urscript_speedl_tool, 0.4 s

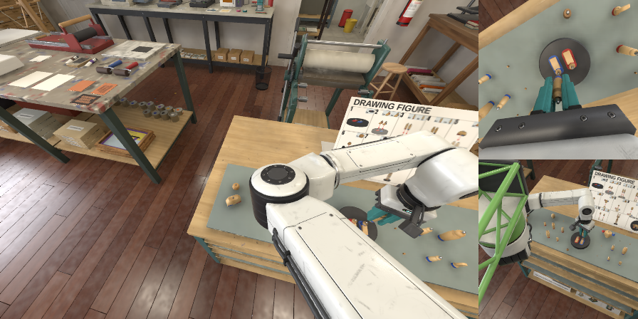R 399 479 162, 0 100 0, -89 0 46, 17. Base. Camera 1422, 0 79 62, 100 0 0

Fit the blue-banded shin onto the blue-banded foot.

speedl(in_tool([0.003, 0.002, 0.022, 0.00, 0.00, 0.00]), a=5)
rq_move(255)
set_base([0.000, 0.000, 0.000])
